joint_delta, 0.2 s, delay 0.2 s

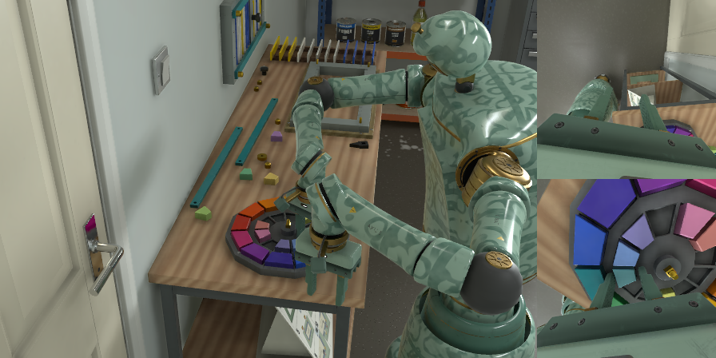R joints 99 7 -96 97 -127 102 9, 445 32 31, -1 -1 -100, 76 -65 0, 41. L joints 120 76 -98 121 136 -116 144, 432 356 146, 0 0 -100, 87 -49 0, 48. Torso joints 208. Base. Camera 528 1282 973, 1 -85 -53, -100 -1 -1

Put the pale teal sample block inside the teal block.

R529523512531516518491500 L500499500500500500501500 B500500500
